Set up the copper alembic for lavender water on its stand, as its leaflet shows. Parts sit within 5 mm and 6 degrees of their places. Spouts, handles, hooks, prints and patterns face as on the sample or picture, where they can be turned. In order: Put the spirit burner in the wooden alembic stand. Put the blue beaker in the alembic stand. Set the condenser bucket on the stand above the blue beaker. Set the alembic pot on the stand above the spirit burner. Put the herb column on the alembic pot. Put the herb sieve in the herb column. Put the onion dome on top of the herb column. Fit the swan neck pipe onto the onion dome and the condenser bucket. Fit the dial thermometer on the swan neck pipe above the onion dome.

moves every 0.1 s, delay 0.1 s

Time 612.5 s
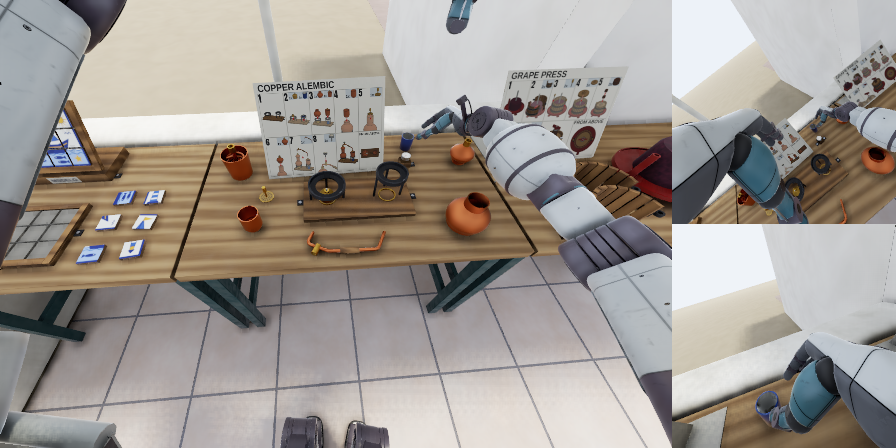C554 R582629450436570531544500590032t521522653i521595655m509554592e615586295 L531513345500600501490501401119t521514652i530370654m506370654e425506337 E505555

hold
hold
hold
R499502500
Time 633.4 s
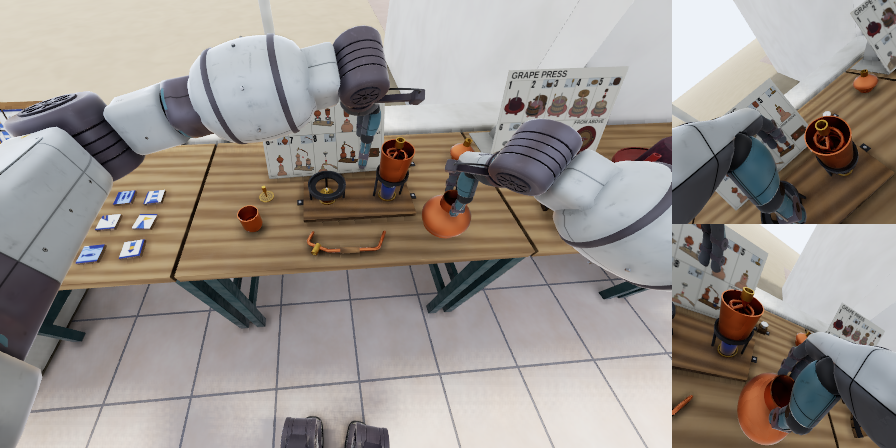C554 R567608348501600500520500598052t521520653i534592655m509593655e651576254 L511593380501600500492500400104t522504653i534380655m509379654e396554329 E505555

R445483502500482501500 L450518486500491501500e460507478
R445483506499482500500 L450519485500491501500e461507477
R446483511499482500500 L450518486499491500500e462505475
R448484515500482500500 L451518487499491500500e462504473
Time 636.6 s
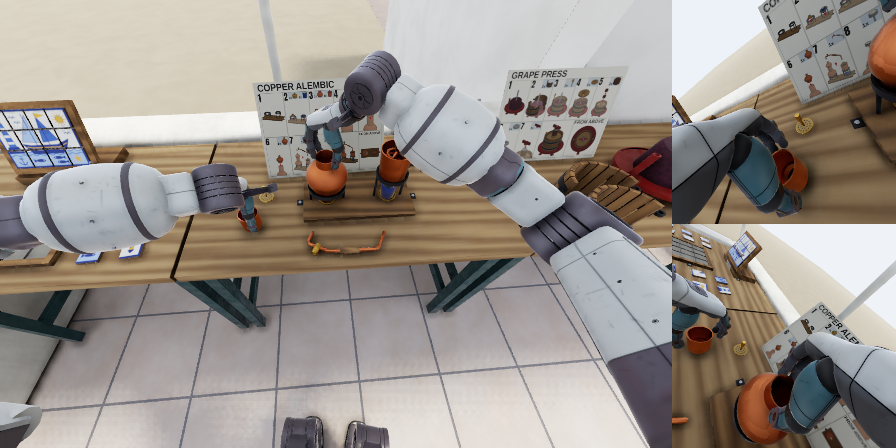C554 R492605384500600500430500572051t522520653i534592655m509593655e601583306 L435634359499600500541500409077t522491653i534393655m509393654e344561282 E505555

R500500500
R500501500
R500501500
hold
hold
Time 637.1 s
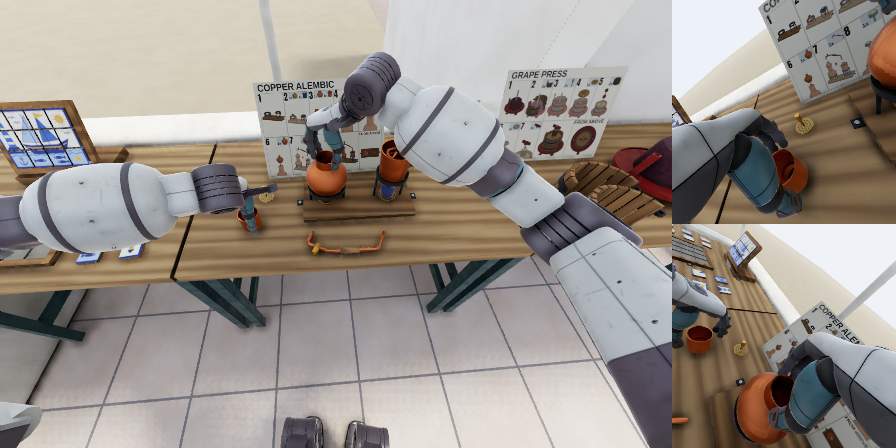C554 R492606384500600500430500572051t522520653i534592655m509593655e601583306 L435634359499600500540500409079t522492653i534392655m509392654e344561282 E505555

R500500500t501517498i499491499m500491498 Lt500499500i500502500m500502500
Rt500505500i500498500m500497500 Lt500496500i500505500m500505500
Rt500499500i500501500m500501500
Lt500496500i500505500m500505500
Ri500501500m500501500 Lt500496500i500505500m500505500
Rt500499500i500501500m500501500 Lt500496500i500505500m500505500
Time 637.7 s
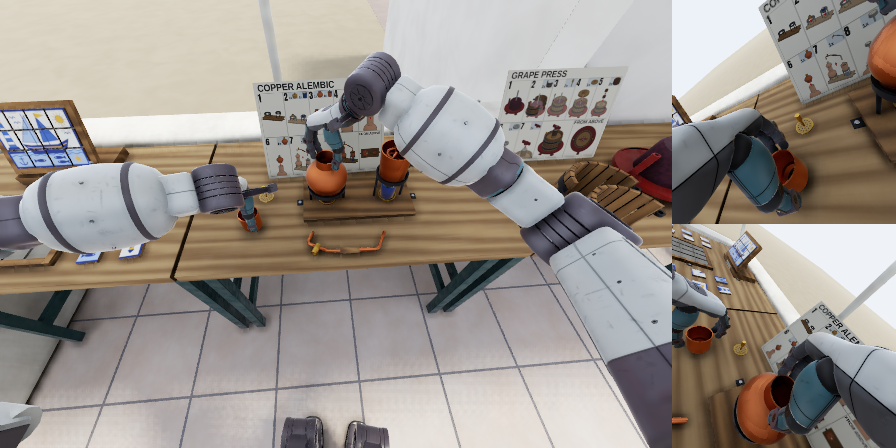C554 R492606384500600500430500572055t522518653i534594655m509594655e601583306 L435634359499600500541500409069t522488653i533398655m509398654e344561282 E505555

Rt500497500i500503500m500503500 Lt500496500i500505500m500505500
Rt500494500i500508500m500508500 Lt500496500i500505500m500505500
Rt500493500i500509500m500509500 Lt500496500i500505500m500505500
Rt499496500 Lt500496500i500505500m500505500
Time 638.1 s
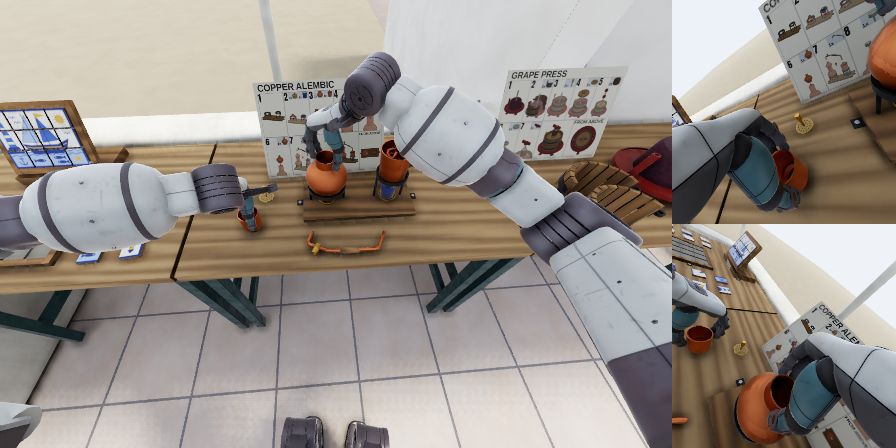C554 R492606384500600500430500572065t522514653i534600655m509600655e601583306 L435634359499600500540500409058t522483653i533405655m509404654e344561282 E505555

Lt499496500i500505500m500505500
Lt499500500i500501500m500501500
Lt500492499i500503499m500502499
Lt501485498i499505499m500505498
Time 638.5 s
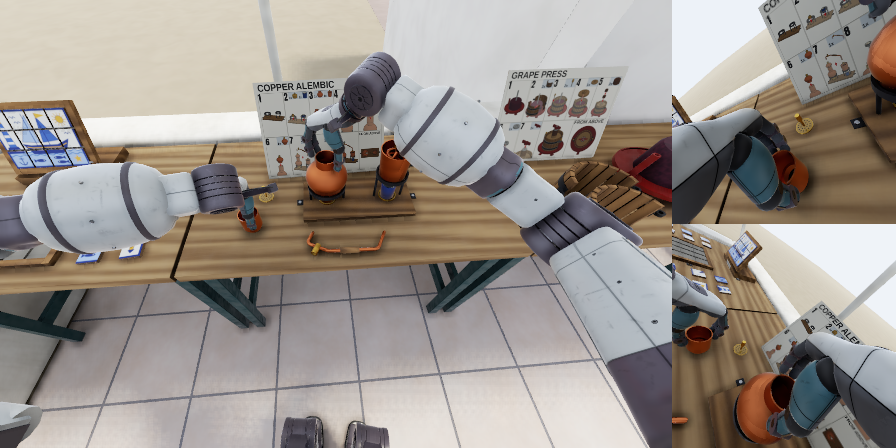C554 R492606384500600500430500572072t521511653i534604655m509604655e601583306 L435634359499600500540500409055t521483654i534408655m509407655e344561282 E505555

R500498500 L500498500t502481497i499508499m500508498
R500490500 L500489500i499508499
R502479500500502500500 L502478501500502500500t501482497i499511498m500510497e498489501
R512468504500506500500 L507466504500506500500e497484503
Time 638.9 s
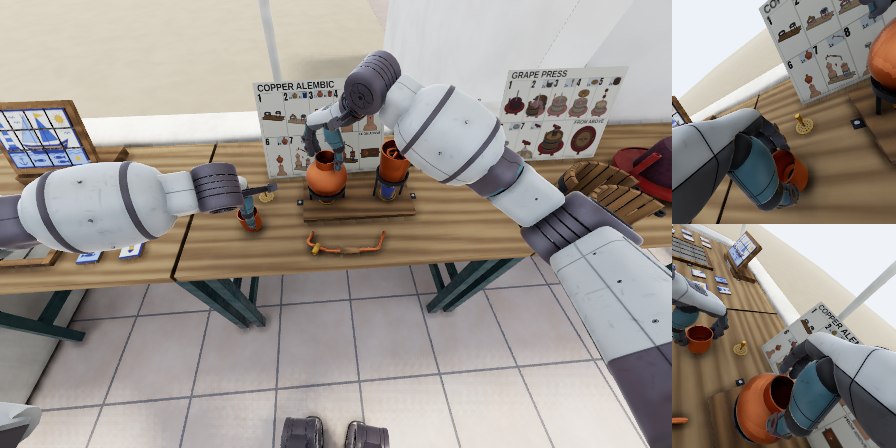C554 R492603384500600500431500572072t521511653i534604655m509604655e601581307 L435631359499600500540500408052t522480653i534408655m509407654e344559282 E505555

R524464509500511500500 L514457506500510500500e499484506
R535465513499514500500 L520454509500512500500e503486510
R542467516500515500500 L525453512500512500500e506487515
R546473518500515500500 L528456514500512500500e510488520
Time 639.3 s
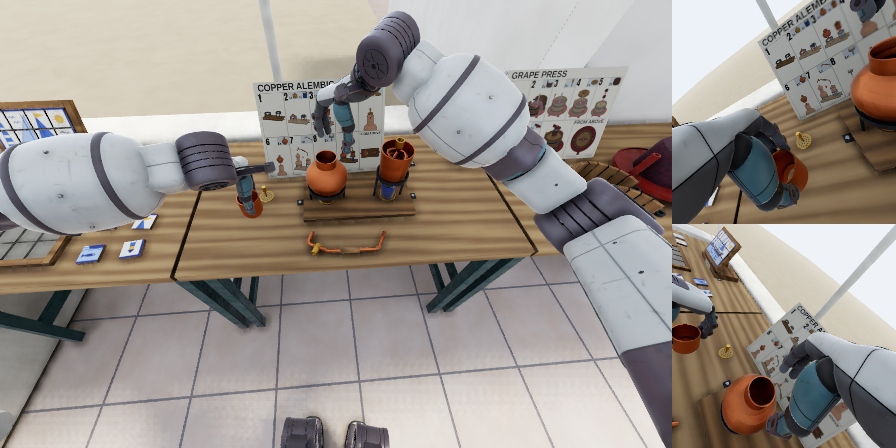C554 R503588388500600500444500583072t521511653i534604655m509605655e607574307 L441614362499600500526500404052t522480653i534408654m509407654e345552286 E505555

R547480519500515500500 L531458514499513500500
R549487521500515500500e520487492 L533460516499513500500
R551494521500515499500 L536463517500513499500
R552502521500515499500 L539467518500512499500
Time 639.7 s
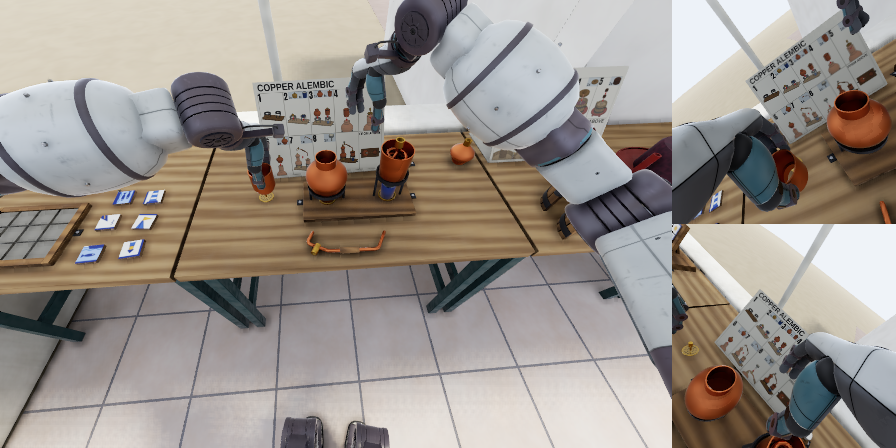C554 R523581396500600500463500593072t521511653i534604655m509605655e615569304 L455596368499600500508500400052t522480653i534408654m509407654e352548297 E505555

R552508521500515500500 L541471519500512500500
R551512521500516500500 L544476520500513500500e528494531
R550513521501515500500 L546482521500513499500e530494530
R549516520501515499500 L545490521500512499500e531498528
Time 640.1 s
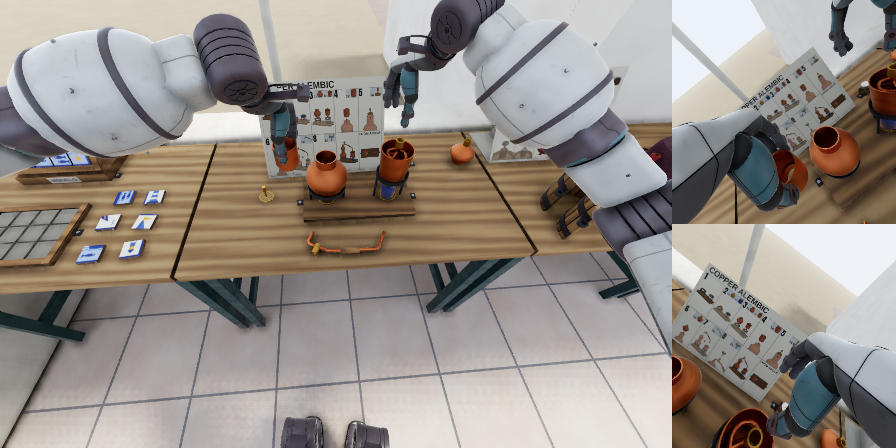C554 R545584405499600499485500599072t521511653i534604655m509605655e621569299 L473584376499600499489499401052t522480653i534408654m509407654e364546310 E505555

R549518520500515499500 L542497519501511499500e531502525
R548519520500515500500 L534501515501508499500e524503518
R548521519501515500500 L523503510501506499500
R547521519501515499500 L512501505
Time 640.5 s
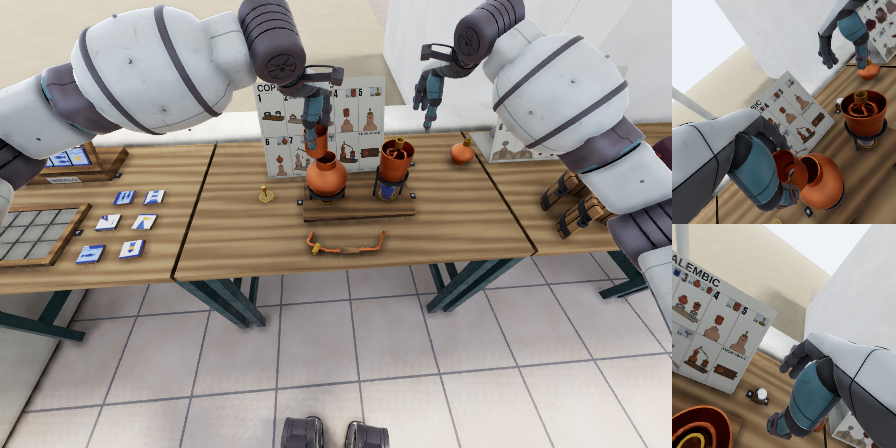C554 R567592413499600499507501600072t521511653i534604655m509605655e625571295 L489583383499600500475499403052t522480653i534408654m509407654e375547319 E505555

R546523519500515499500 L504501502500501500500
R546522519500515499500e502501498
R546523519501515499500e501501499
R547522520501515499500e498501501
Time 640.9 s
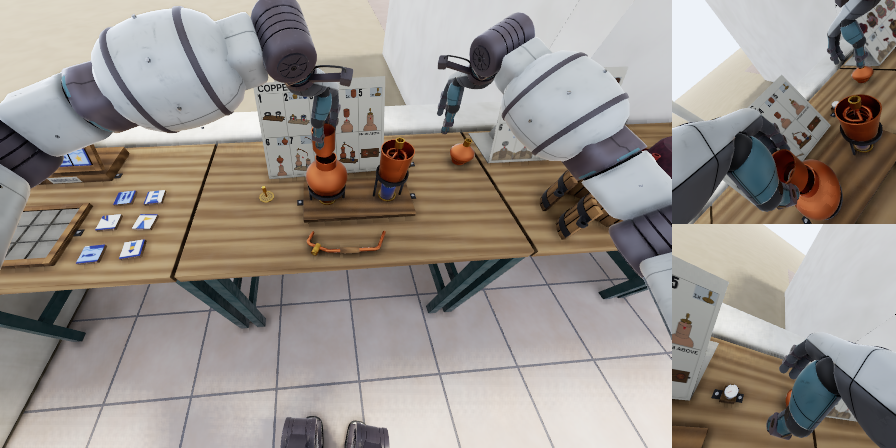C554 R587601421500600499529501596072t521511653i534604655m509605655e626571294 L491584384499600500473499404052t522480653i534408654m509407654e377547320 E505555

R547522520501515500500e495502504
R546522519501515500500e493501506
R542522518501514499500e491500508
R534517515501511499500
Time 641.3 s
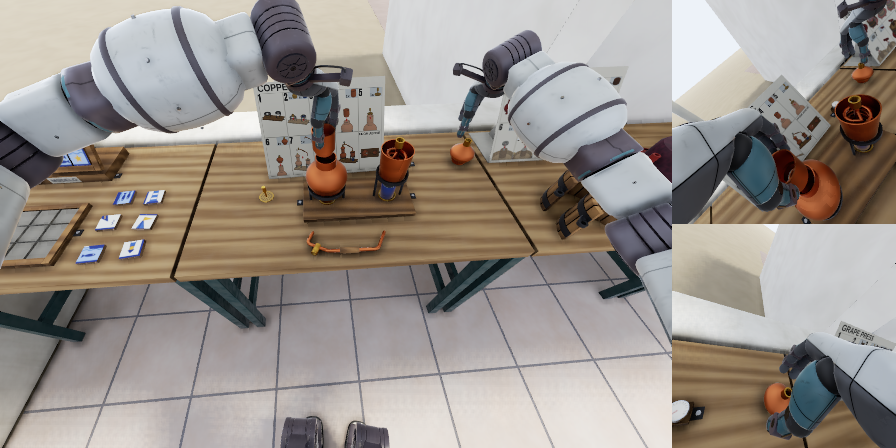C554 R605610428499600499547501588072t521511653i534604655m509605655e624572296 L491584384499600500473500404052t522480653i534408654m509407654e376547320 E505555

R525513511500509499500
R514507506
R504502503501502499500
R500500501
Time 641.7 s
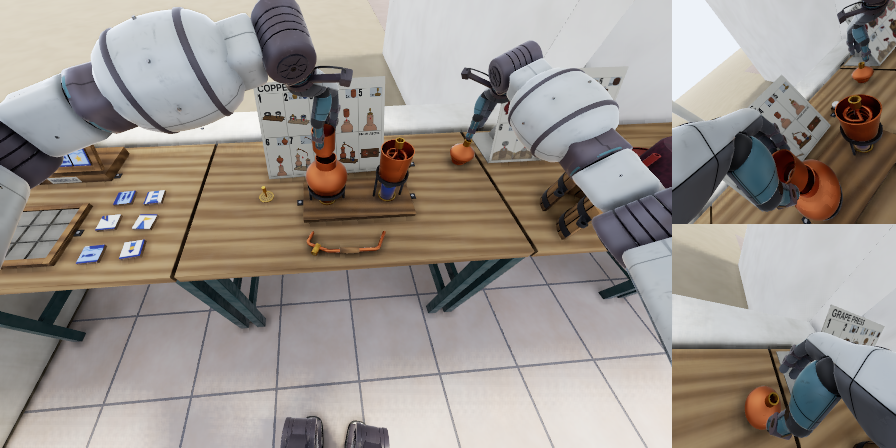C554 R617616433499600499559501581072t521511653i534604655m509605655e620571298 L491584384499600500473500404052t522480653i534408654m509407654e376547319 E505555

R499500500
hold
hold
L502506500
